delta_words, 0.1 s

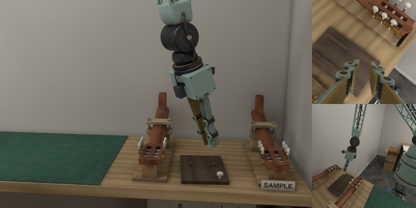R 171 374 1279, 31 94 16, 44 1 -90, 24. Camera 513, 0 20 98, 100 -1 0

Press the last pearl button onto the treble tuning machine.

R right 16 down 12 near 7 cw 8
